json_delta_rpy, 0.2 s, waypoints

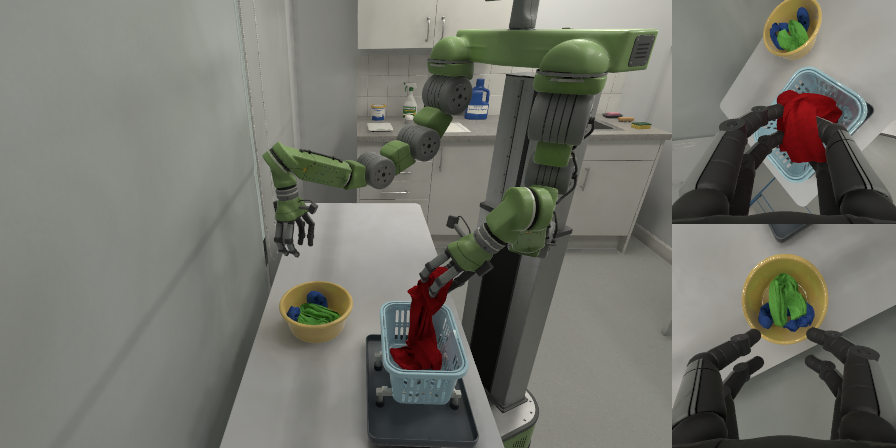R 616 -121 262, -8 12 -99, 82 58 0, 50, tips 18 -33 146, 18 33 146, -18 33 147, -18 -33 146. L 432 246 310, 45 -40 -80, -89 -20 -40, 0, tips 15 7 148, 18 -7 146, -18 -5 148, -18 9 147. Base. Camera 904 804 821, -36 -82 -45, -91 41 -2

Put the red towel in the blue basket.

{"right": {"position": {"x": 0.0, "y": 0.2, "z": -0.1}, "thumb": {"thumb_x": 0.0, "thumb_y": -0.4, "thumb_z": 0.1}, "index": {"index_x": 0.0, "index_y": 0.3, "index_z": 0.0}, "middle": {"middle_x": 0.0, "middle_y": 0.6, "middle_z": 0.1}, "ring": {"ring_x": 0.0, "ring_y": 0.2, "ring_z": 0.0}}, "left": {"position": {"x": -0.7, "y": -0.1, "z": -56.2}, "rotation": {"roll": -1.4, "pitch": 10.6, "yaw": -1.2}, "thumb": {"thumb_x": 2.8, "thumb_y": -40.2, "thumb_z": -30.5}, "index": {"index_x": 0.0, "index_y": 48.8, "index_z": -43.6}, "middle": {"middle_x": 0.0, "middle_y": 50.9, "middle_z": -49.9}, "ring": {"ring_x": 0.0, "ring_y": -50.3, "ring_z": -44.5}}}
